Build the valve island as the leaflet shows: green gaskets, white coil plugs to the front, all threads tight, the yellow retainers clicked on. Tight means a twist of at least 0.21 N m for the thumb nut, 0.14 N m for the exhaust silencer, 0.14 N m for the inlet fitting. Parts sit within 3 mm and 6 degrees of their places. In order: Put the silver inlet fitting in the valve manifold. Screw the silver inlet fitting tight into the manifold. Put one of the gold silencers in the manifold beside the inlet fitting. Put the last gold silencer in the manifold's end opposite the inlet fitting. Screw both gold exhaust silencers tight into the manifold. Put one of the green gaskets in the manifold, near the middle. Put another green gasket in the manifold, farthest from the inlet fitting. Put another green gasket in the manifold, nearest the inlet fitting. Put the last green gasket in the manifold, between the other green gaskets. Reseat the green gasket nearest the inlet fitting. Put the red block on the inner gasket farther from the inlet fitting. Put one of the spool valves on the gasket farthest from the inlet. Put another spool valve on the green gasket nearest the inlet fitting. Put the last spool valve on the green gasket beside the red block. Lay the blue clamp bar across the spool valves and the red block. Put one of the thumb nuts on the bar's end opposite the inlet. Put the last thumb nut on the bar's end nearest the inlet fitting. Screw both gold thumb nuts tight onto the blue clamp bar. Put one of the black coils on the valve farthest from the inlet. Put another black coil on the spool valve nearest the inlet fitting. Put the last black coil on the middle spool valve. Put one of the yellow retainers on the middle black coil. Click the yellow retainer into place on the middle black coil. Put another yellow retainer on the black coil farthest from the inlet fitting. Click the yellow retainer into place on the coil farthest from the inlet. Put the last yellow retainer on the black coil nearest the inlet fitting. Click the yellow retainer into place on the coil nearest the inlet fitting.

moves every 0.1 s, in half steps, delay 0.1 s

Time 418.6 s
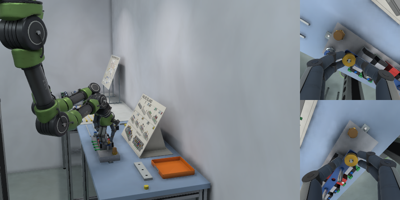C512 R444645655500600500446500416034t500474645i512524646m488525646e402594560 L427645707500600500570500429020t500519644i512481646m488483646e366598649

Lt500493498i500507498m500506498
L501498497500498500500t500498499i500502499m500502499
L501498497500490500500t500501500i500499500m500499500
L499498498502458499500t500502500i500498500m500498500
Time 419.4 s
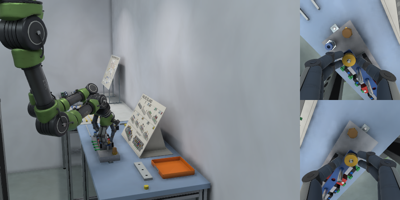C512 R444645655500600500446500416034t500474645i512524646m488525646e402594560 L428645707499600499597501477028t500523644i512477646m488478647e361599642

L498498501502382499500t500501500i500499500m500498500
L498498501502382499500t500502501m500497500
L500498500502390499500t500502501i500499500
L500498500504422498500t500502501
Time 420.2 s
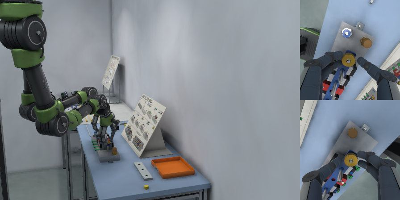C512 R444645655500600500446500416034t500474645i512524646m488525646e402594560 L427645708500600500580500561033t500526645i512476646m488475647e355599634

Rt500507500i500492500m500492500 L498498496t500494500i500508500m500508500
Rt500502500i500499500m500498500 L498498496500502500500t500497500i500501500m500502500
R498500496500502500500t500511497i500491498m500491498 Lt500488496i500509498m500510497
Rt500504501i500495500m500495500 L498498496500502500500t500495500i500499500m500505500
Ri500496500m500499500 L501498497500502500500t500499500m500501500
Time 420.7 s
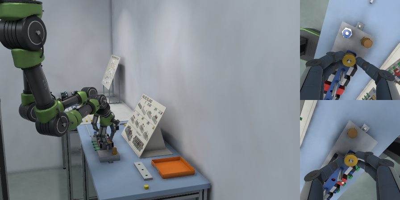C512 R444645655500600500445500416022t500480644i512519646m488520646e402594560 L427645708500600500580500560022t500519644i512480646m488481646e355599634

R499498498500508500500t500505499i500497499m500495499 L501498497500506500500t500491497i500508498m500507498
R499500498500536500500t500517492i500488495m500486495 L501498497500522500500t500480491i500518494m500516494
R499500498500566500500t500527485i500479491m500477490 L498498496500540500500m500516494
R500498496499590498500m500477490 L498498496500556500500t500481492i500518494m500516494
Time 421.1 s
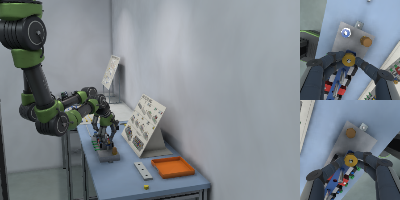C512 R444645655499600500431499427019t500482644i512517645m488519646e402593562 L428645708500600500586500551019t500518644i512481646m488482646e355599634

R500498496499598498500t500527486i500478491m500475490 L498498496500564500500t500481492m500516494
R500498496501588497500 L498498496500568500500t500480491i500518493
R498496496501574497500 L500498496500568500500m500517494
R498496496501562497500 L500498496499568498500t500479490i500518493m500517493
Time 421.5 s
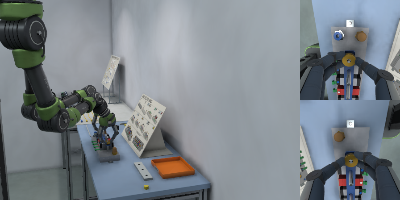C512 R444645655500600500404500472018t500483644i512517645m488519646e401591567 L427645707499600500599501514018t500518644i512481646m488483646e358599637

R500496496500558500500 L500496496499568498500t500478490
R500498496500556500500 L498496496499568498500i500519493m500518493
R500496496500556500500 L498496496500568500500i500520492
R500498496499556498500 L498496496500568500500t500477489m500519492
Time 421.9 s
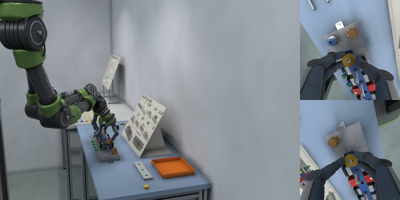C512 R444645655500600500400500507018t500483644i512517645m488519646e402589572 L427645707500600500596500473018t500517644i512481646m488483646e361599642

R500496496499556498500 L498496496500568500500i500521492
R500496496499556498500 L498496496500568500500t500475488i500522491m500520492
R500496496500552500500 L498496496500564500500t500473486i500523490m500522490
R500496496500536500500 L498496496500546500500
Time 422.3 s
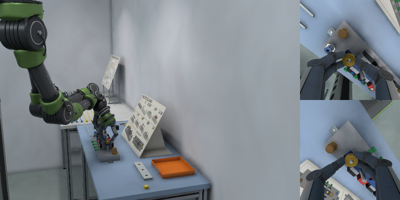C512 R444645654500600500408500539018t500483644i512517645m488519646e404586578 L427645707500600501578501437018t500517644i512482646m488483646e365598647

hold
hold
hold
hold
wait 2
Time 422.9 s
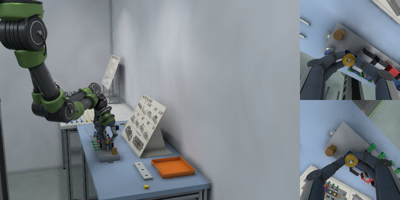C512 R444645654500600500411500546018t500483644i512517645m488519646e404585579 L427645707500600501571501430018t500517644i512481646m488483646e366598648

L498494496
hold
Rt500526487m500474489
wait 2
R501496497t500514494i500489496m500486495 Lt500486495i500512496m500511496
Rt500500499i500499500m500499500 L501494497499500498500t500501500i500501500m500501500
R501496497499498498500t500499500i500501500m500501500 Lt500501500i500499500m500499500
R501496497499490498500t500497500i500502500m500502500 L501494497499492498500t500502500i500498500m500498500
R502498499500456500500t500497500i500503499m500503499 L501496497500460500500t500503500i500497500m500497500
R501498502500418500500t500497500 L500498500500422500500i500498499
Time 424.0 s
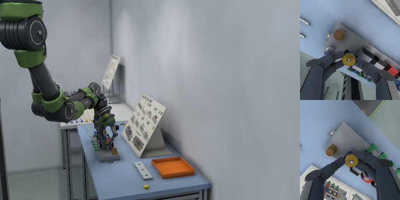C512 R444645654500600500410501543024t500480644i512520646m488523647e404585578 L427644707500600500573500432023t500520644i512478647m488480647e365598648

R500498500500390500500t500499500 L499498498500394500500i500498499m500498499
R497498499500380500500m500501500 L499498498500384500500m500499499
R497498499500378500500 L499498498500382500500
R497498499502378499500t500499500i500501500 L498498501500382500500
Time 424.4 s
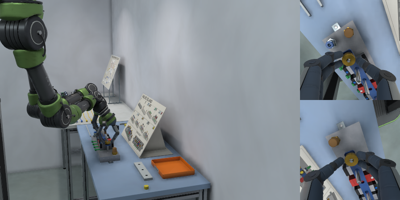C512 R444645655500600499402499481028t500478644i512522645m488524646e402591568 L428644707499600499599500486028t500522644i512476646m488478646e359599639

R498498501503380501500t500498501i500502501 L498498501502384499500t500502500m500499500
R498498501503386501500t500497501 L498498501502390499500t500503501i500500501m500498501
R500498500503420501500 L500498500504424498500t500503501i500499501
Rt500498501 L500498500504460498500
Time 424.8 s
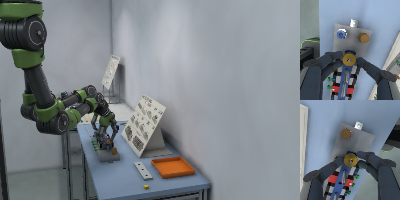C512 R444645655500600499437499422030t500476645i512524646m488524646e402593561 L427644708500600499586501552031t500524645i512476646m488477646e355599634

R499498498502488499500
Ri500501501 Lt500501500
Rt500499500 L498498496
Rt500504500i500496500m500497500 Lt500496500i500504500m500504500
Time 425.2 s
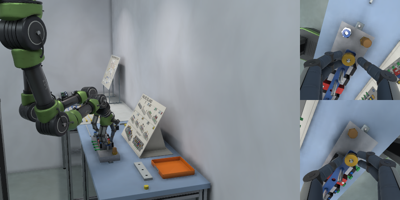C512 R444644655501600500446500416033t500475645i512524647m488524646e402593561 L428644708501600500580500560033t500525645i512475647m488476647e355599634

R498500496t500510500i500494500m500490501 Lt500490500i500510500m500505500
R498500496501502502500t500505500 L498500496498502501500t500493500i500505500m500505500
Rt500505500i500495500m500501500 Lt500495500i500505500m500505500
Rt500499500i500494500 Lt500495498i500505498m500505498
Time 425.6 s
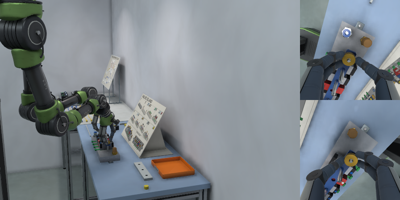C512 R444645655500600500446500416022t500480646i512520647m488520648e402593560 L427644708500600500580500560023t500519646i512480647m488479647e355599634

R499500498500502500500t500511496i500493497m500490496 L499500498501502502500t500484493i500514495m500513495
R499500498500506500500t500519492i500487495m500482495 L499500498501506502500t500480490i500517493m500515494
R499500498500520500500t500514495i500491496m500487497 L499498498500524500500t500481491i500516494
R501498497500538500500t500515494i500489496m500487496 L498498496500542500500t500479490i500518493m500517494
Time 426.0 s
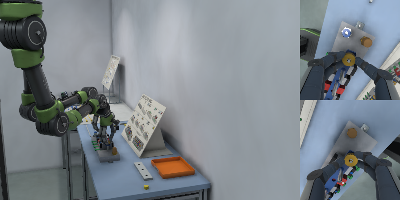C512 R444645655500600500444500417019t500482645i512518646m488519646e402593561 L428645708499600500582501558019t500517644i512482646m488481646e355599635

R501498497502552499500t500517493i500487495m500485495 L500496496501558497500t500475488i500521491m500520492
R501498497501558497500t500520491i500485494m500482494 L500496496502566499500t500473486i500524490m500522491
R501498497501560497500t500522490i500483493m500480493 L498496496501568497500
R501498497500560500500t500524489i500481493m500479492 L500496496500566500500
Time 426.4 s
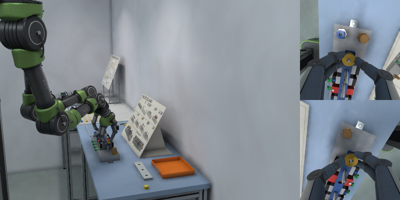C512 R444645655500600500422500438018t500483644i512518646m488519647e401593563 L428645708500600500596501528018t500517644i512482646m488482646e357599636

R499498498500548500500t500524488i500481492m500478491 L498496496499554498500
R499498498500536500500 L498496496500540500500
R499498498499526498500 L498496496499530498500
R499496498500522500500 L498496496500526500500
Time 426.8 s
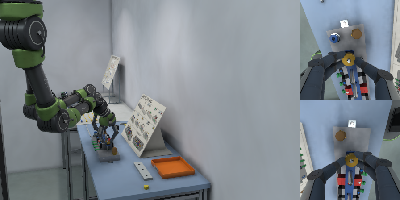C512 R444645655500600500408500461018t500483644i512518646m488519647e401592566 L428645707500600500600500498018t500517644i512482646m488482646e359599639

R499498498500496500500 L499498498500494500500
hold
hold
hold
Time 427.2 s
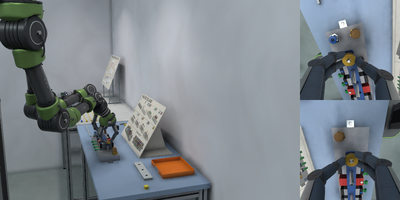C512 R444645655499600500408499461018t500483644i512518646m488519647e402592566 L428645707499600500600501499018t500517644i512482646m488482646e359599639

hold
L498498496500522500500
L498498496502538499500
L498498496502536499500
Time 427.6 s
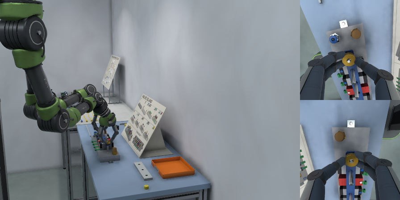C512 R444645655499600500408499461018t500483644i512518646m488519647e402591566 L428645707499600500600501494018t500517644i512482646m488482646e360599640

hold
L499498498499508498500
hold
hold
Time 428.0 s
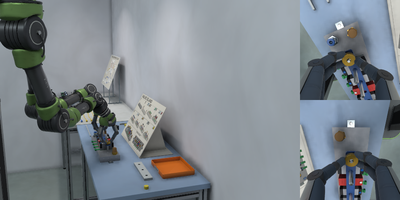C512 R444645655499600500408499461018t500483644i512518646m488519647e402592566 L428645707500600500598500483018t500517644i512482646m488482646e360599640

R498498496502520499500
R498498496502538499500
R498498496502554499500
R498498496500556500500t500523489m500477490
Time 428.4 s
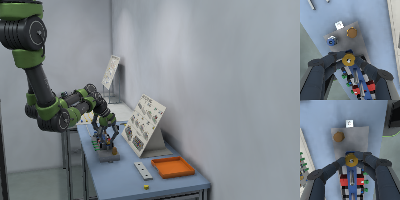C512 R444645655499600501404499473018t500483644i512518646m488519647e402591568 L428645707500600500598500483018t500517644i512482646m488482646e360599640

R498498496500546500500
R498498496499534498500
R499498498500500500500 L499498498500500500500
hold
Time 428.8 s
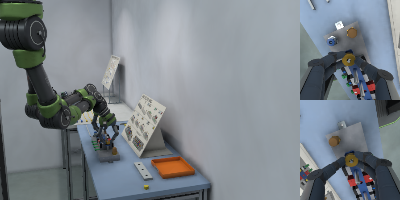C512 R444645655500600501400500498018t500483644i512517646m488519646e402589571 L428645707500600500598500483018t500517644i512482646m488482646e360599640

hold
hold
hold
R498498496500504500500
R498498496500520500500
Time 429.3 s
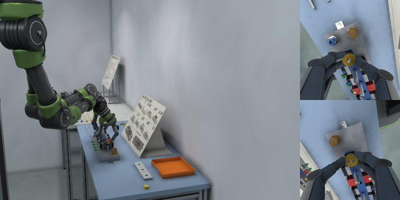C512 R444645655499600501400499492018t500483644i512517646m488519646e402590570 L428645707500600500599500484018t500517644i512482646m488482646e360599640

R498498496500536500500
R498498496502534499500
hold
R499498498
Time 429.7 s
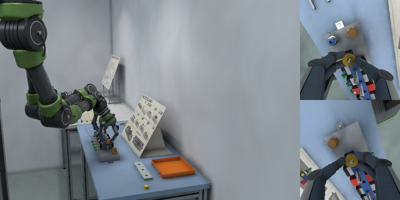C512 R444645655499600501400499508018t500483644i512517646m488519646e402589572 L428645707500600500599500484018t500517644i512482646m488482646e360599640

Ri500481492m500476490
hold
Rt500518492i500485494m500481492 Lt500479491i500519493m500516494
Rt500506498i500495498m500493498 Lt500493497i500507498m500506498
Rt500499500i500501500m500501500 Lt500501500i500499500m500499500
Rt500498500i500502500m500502500 Lt500502500i500498500m500498500
Rt500497500i500503500m500503500 Lt500503500i500497500m500497500
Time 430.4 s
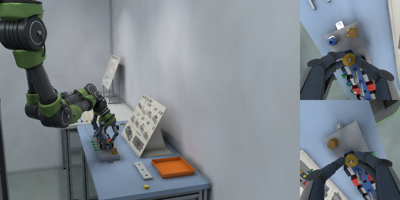C512 R444645654499600501400499509022t500481645i512519646m488521647e402589572 L428645707500600500599500483023t500520645i512480647m488480646e360599640

Rt500497500i500504500m500503500 L499498498t500503500i500496500m500497500
Rt500494500i500507500m500505500 Lt500513501i500487500m500487500
Ri500507500m500503500 Lt500514501i500486500m500485500
Rt500496501 Li500490500m500489500
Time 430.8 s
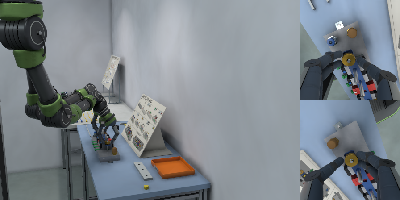C512 R444645655499600501400499510033t500475645i512525646m488525647e402588573 L428645707500600500598500483043t500530645i512470647m488470646e360599641

R498498496i500501501 Lt500506500
Lm500499500
Ri500499500 Li500499500
L498496496
R499490498 L499488498
R498478496 L499476498
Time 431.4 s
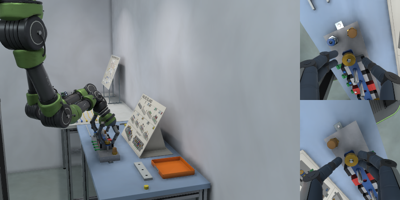C512 R444645655499600501400499510035t500474646i512526647m488526647e402589573 L428644707500600500598500483053t500536645i512465647m488465646e360599640

R498456496 L499458498
R500436491 L498446496
R505414478500502500500 L498446496
R510402457498504501500 L498458496
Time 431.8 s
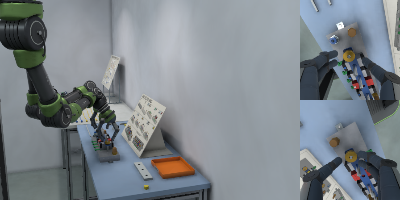C512 R444637654499600502400499510035t500474646i512526646m488526647e402589572 L428638707500600500598500483053t500536645i512465647m488465646e361599641

R516394429498506501500 L499474498
R523394403497508499500
R529402378499510498500
R534412362498512501500
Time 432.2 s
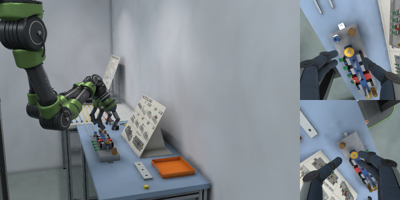C512 R447619642500600501401499514035t500474646i512526646m488526647e403592565 L428633707500600500598500483053t500536645i512465647m488465646e361599642

R538432352498512501500
R540452346498512501500
R539474344497514499500
R539488344497514499500
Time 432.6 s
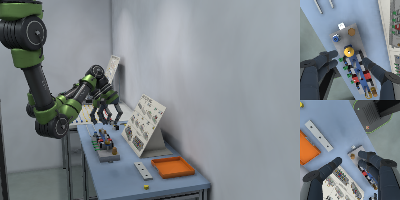C512 R453607617499600502402499521035t500474646i512526646m488526647e402596552 L428633707500600500598500483053t500536645i512465647m488465646e361599642

R539496344497514499500
R538498343497512499500
R540500342497512499500
R540500342497514499500
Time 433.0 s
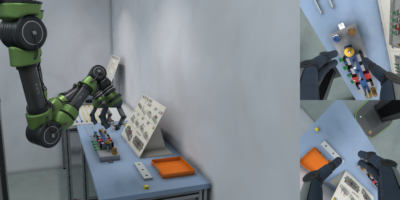C512 R460606590500600501404499528035t500474646i512526646m488526647e396598538 L428633707500600500598500483053t500536645i512465647m488465646e361599642

R540502344497514499500
R539502344497514499500
R539502344497514499500
R539500344499514498500
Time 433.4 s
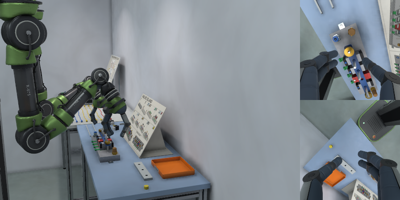C512 R467606563499600501407499536035t500474646i512526646m488526647e389599531 L428633707500600500598500483053t500536645i512465647m488465646e361599642

R540500346499512498500
R537502350497512499500
R534502367497512499500
R529500387497510499500
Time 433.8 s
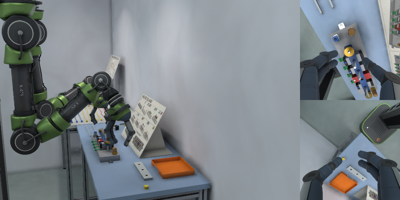C512 R473607537499600501410499543035t500474646i512526646m488526647e387599531 L428633707500600500598500483053t500536645i512465647m488465646e361599642

R522500418
R513500445497504499500
R505500470
R502500486499502498500
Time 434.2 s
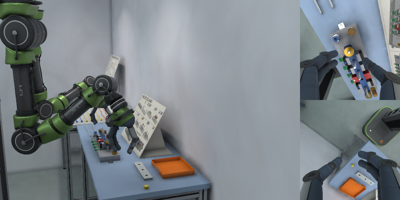C512 R476607523499600501412499547035t500474646i512526646m488526647e389599532 L428633707500600500598500483053t500536645i512465647m488465646e361599642

hold
hold
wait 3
R498500501 L498502501
hold
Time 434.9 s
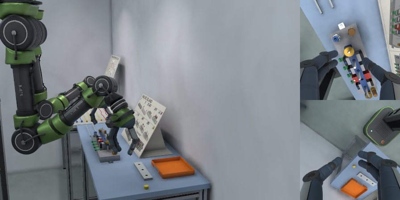C512 R477607522500600500412500547035t500474646i512526646m488526647e389599532 L428633707500600500598500483053t500536645i512465647m488465646e361599642

hold
hold
B500501500
B500509500
B500523500
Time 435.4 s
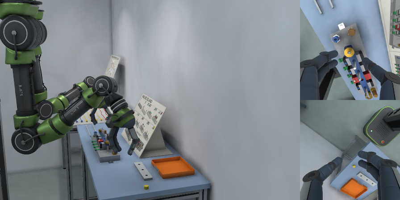C512 R477607522500600500412500547035t500474646i512526646m488526647e389599533 L428634707500600500598500483053t500536645i512465647m488465646e361599643

B500538500
B500547500
B500548500
B500541500
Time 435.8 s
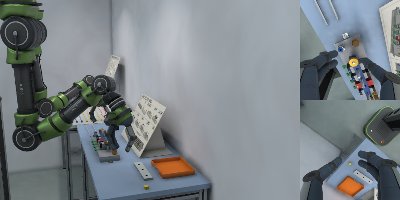C512 R472607537500600500412500547035t500474646i512526646m488526647e384599549 L423634723500600500598500483053t500536645i512465647m488465646e356599660

B500527500
hold
hold
hold
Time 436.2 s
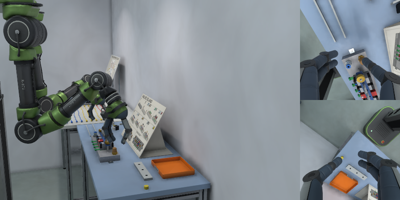C512 R469606548500600500412500547035t500474646i512526646m488526647e382599556 L420634733500600499598500483053t500536645i512465647m488465646e354599666

hold
hold
hold
hold
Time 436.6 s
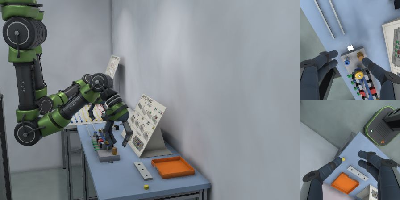C512 R469607546500600500412500547035t500474646i512526646m488526647e382599555 L420634731500600500598500483053t500536645i512465647m488465646e354599666

hold
hold
L511488504500496500500
L523480515497492499500
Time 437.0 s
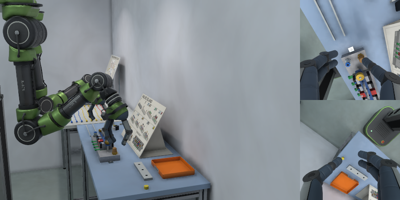C512 R469607546500600500412500547035t500474646i512526646m488526647e382599556 L420634731500600500598500483053t500536645i512465647m488465646e354598667

L549476536496484497500
L572482556495478498500
L601494573492470497500
L619504586490462498500
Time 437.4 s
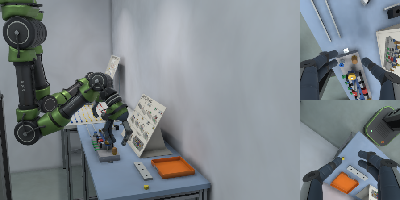C512 R469607546500600500412500547035t500474646i512526646m488526647e382599556 L430631738500600497600499493053t500536645i512465647m488465646e362597677

L631522593490458498500
L632538595490458498500
L623558586490462498500
L607572576492466497500
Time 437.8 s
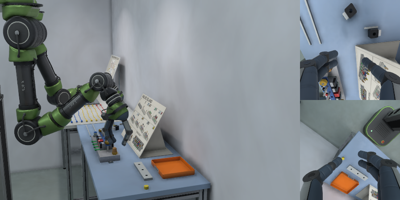C512 R469607546500600500412500547035t500474646i512526646m488526647e382599556 L453635754502600490599500517054t500536645i512465647m488465646e379588694

L580574556495474498500
L553566539499482498500
L528548520501490497500
L511532508
